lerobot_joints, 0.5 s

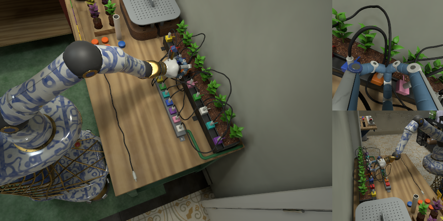R joints 4 50 19 99 14 -38 74, 765 98 121, 93 7 -37, 3 -99 -11, 0, tips 0 -11 132, 5 -1 132, -4 2 132. Torso joints 504. Base. Camera 379 -404 929, 23 36 -90, 93 -35 9
{"j1.pos": 4.2, "j2.pos": 49.7, "j3.pos": 18.6, "j4.pos": 99.5, "j5.pos": 14.3, "j6.pos": -37.9, "j7.pos": 73.6, "grip.pos": 0, "thumb_x.pos": 0.0, "thumb_y.pos": -10.8, "thumb_z.pos": 131.8, "index_x.pos": 4.6, "index_y.pos": -1.1, "index_z.pos": 132.2, "middle_x.pos": -4.1, "middle_y.pos": 2.2, "middle_z.pos": 132.3, "t1.pos": 504.4, "forward.pos": 0.0, "left.pos": 0.0, "turn_left.pos": 0.0}

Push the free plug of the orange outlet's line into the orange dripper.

{"j1.pos": 4.3, "j2.pos": 49.1, "j3.pos": 18.5, "j4.pos": 100.2, "j5.pos": 14.3, "j6.pos": -38.1, "j7.pos": 73.6, "grip.pos": 8, "thumb_x.pos": 0.0, "thumb_y.pos": -18.9, "thumb_z.pos": 132.9, "index_x.pos": 15.1, "index_y.pos": 7.9, "index_z.pos": 131.6, "middle_x.pos": -15.2, "middle_y.pos": 8.7, "middle_z.pos": 131.8, "t1.pos": 504.6, "forward.pos": 0.0, "left.pos": 0.1, "turn_left.pos": 0.0}
